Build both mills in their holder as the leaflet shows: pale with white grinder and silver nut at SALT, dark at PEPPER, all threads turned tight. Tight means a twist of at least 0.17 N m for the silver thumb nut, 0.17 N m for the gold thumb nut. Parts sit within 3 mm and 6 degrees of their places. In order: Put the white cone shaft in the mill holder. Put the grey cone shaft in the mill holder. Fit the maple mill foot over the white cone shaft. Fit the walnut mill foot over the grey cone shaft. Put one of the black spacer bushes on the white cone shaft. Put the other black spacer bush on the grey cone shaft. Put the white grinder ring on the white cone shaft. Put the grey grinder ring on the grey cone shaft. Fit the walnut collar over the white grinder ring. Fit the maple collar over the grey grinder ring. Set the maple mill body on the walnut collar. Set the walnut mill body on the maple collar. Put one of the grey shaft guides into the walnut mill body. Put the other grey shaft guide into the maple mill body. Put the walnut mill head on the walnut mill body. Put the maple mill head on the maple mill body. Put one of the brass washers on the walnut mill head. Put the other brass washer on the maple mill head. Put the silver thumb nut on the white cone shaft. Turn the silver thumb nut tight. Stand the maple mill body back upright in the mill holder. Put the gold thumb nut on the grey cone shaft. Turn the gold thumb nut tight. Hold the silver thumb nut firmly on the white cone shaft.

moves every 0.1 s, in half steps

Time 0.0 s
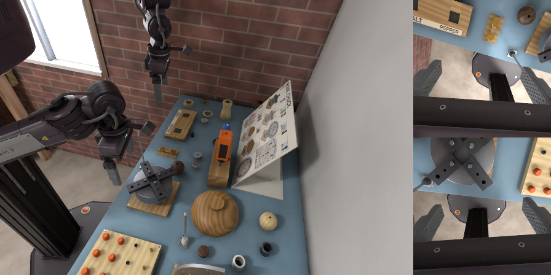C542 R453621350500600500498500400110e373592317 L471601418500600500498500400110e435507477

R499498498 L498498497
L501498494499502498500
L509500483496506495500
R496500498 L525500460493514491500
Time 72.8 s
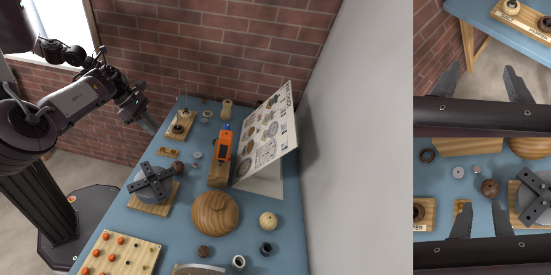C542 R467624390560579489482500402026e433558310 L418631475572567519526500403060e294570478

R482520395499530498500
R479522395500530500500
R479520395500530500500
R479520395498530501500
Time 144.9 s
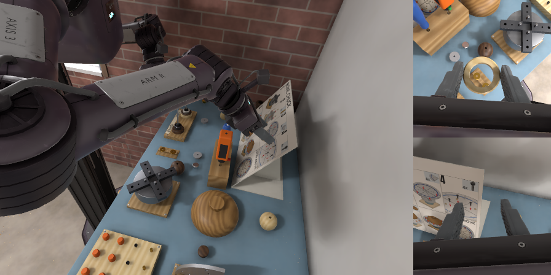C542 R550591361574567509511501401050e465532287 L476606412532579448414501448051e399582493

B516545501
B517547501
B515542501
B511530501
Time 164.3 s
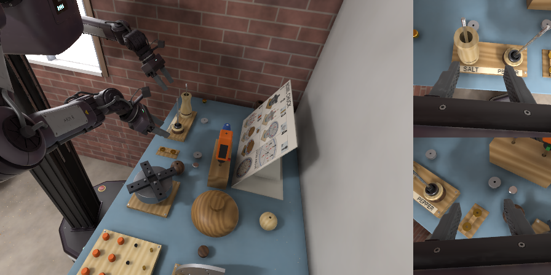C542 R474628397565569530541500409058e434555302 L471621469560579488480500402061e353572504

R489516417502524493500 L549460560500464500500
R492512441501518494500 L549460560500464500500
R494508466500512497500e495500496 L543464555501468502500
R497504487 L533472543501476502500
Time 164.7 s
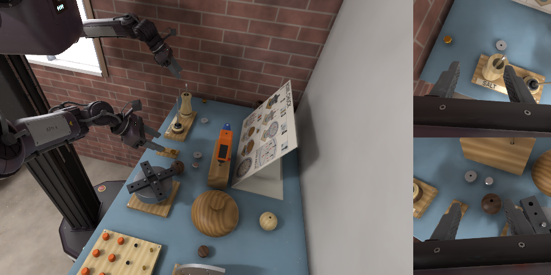C542 R473630385570567523530500405058e429554299 L482613481561579503506500400061e361580498

L521482527500484500500
R497498500 L507490512
L497496502
R496498501 L494498499502500499500
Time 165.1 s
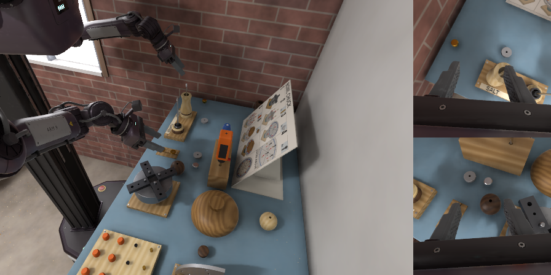C542 R473630385571567523530500405058e429554299 L484611484561579507511500401061e365582495

hold
hold
hold
B503499500
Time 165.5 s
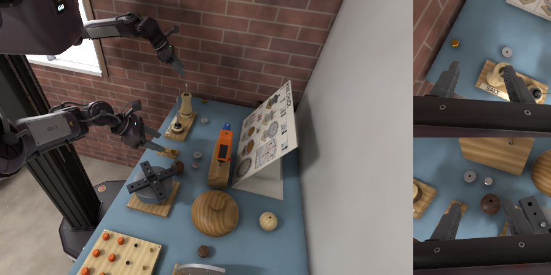C542 R473630385571567523530500405058e429554299 L484611483561579507511500401061e364582497

B512496500
B524491501
B535487501
B542485501
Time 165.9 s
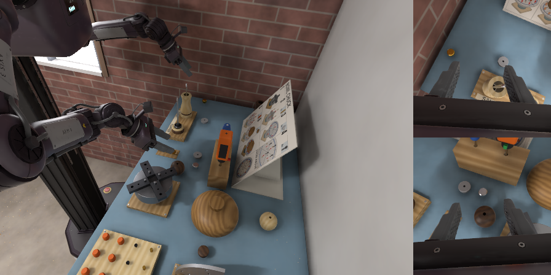C542 R484630383571567523530500405058e440554297 L495611481561579507511500401061e374582494

B544484500
B542485500
B536488501
B526491501
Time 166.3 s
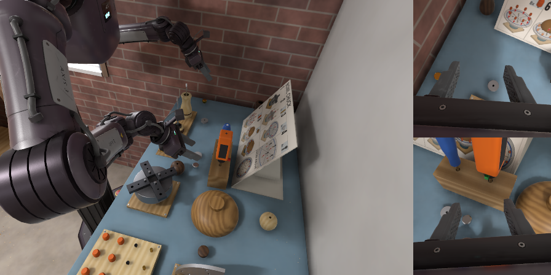C542 R505631378570567523531500405058e459554292 L515611476561579507511500401061e393582490

L488496504 B513495500
hold
hold
hold
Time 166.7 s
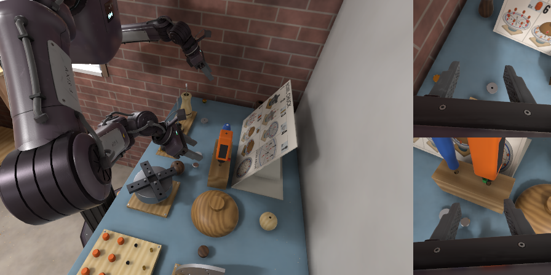C542 R504630378571567523531500405058e462554291 L515610476561579507511500401061e396581489

hold
hold
hold
hold
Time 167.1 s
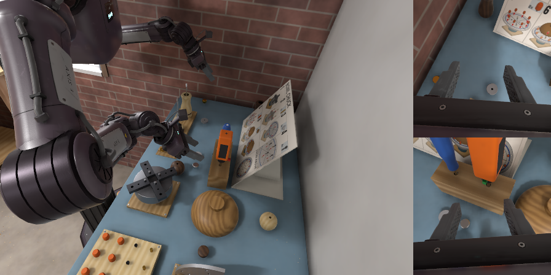C542 R506631378570567523531500405058e462554292 L516611476561579507511500401061e397582489

hold
hold
hold
L517508502500504500500
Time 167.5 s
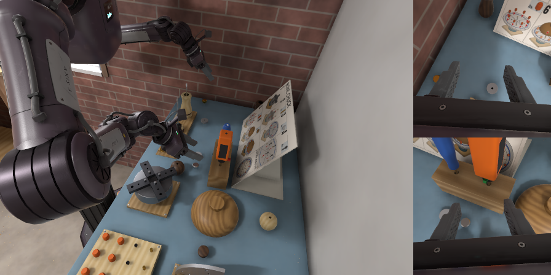C542 R505630378571567523531500405058e462554291 L516611476561579507511500401061e397582489

L539520505500508500500
L563534507500512500500
L579544510500516500500
L586550509499518498500
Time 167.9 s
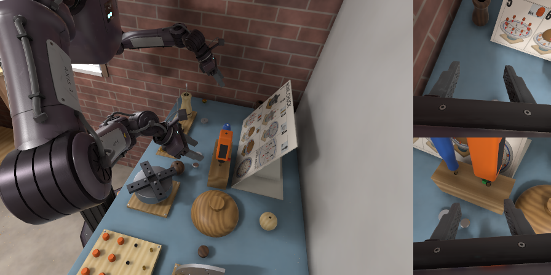C542 R505630378570567523531500405058e462554291 L532620478561579501501500400061e409585489

L587552511499520498500
L587550511500520500500
L587550511500518500500
L586550509500518500500
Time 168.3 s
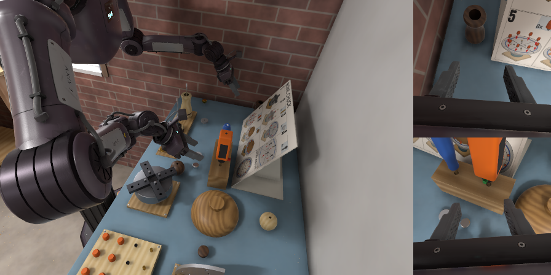C542 R505630378570567523531500405058e462554291 L552632481560579491486500401061e429585491

L583548509499518498500
L565536508500514497500
L542524505502510499500
L517510502
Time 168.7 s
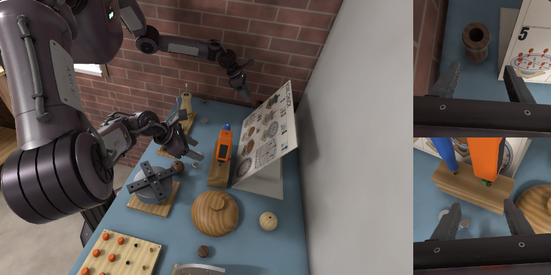C542 R506630378570567523531500405058e462554291 L565640482560579486477500403061e445582490

hold
L497498500
hold
hold
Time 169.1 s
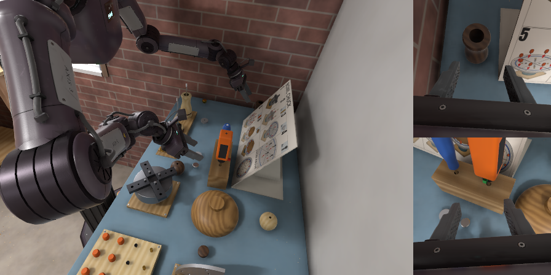C542 R505630378570567523531500405058e462554291 L565639482560579486477500403061e445582490

hold
hold
L496498498
hold
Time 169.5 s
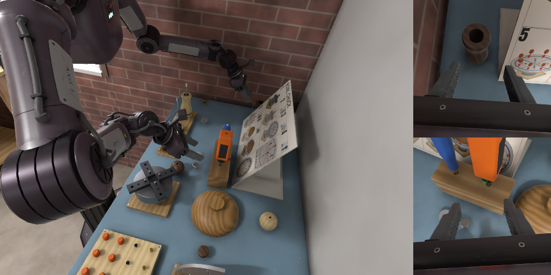C542 R505630378571567523531500405058e462554291 L565640482560579486477500403061e445582490

hold
hold
L517506499500502500500
L537516499500504500500
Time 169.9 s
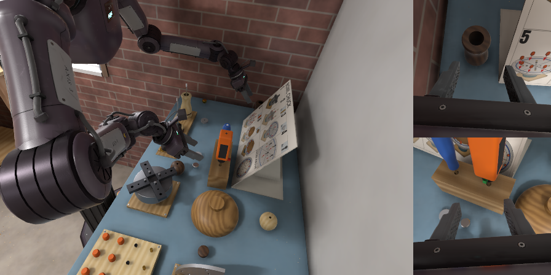C542 R505630378571567523531500405058e462554291 L568641482560579485475500403061e447581490

L553526497500506500500
L559530497500506500500
L549524498500504500500
L529518498500502500494
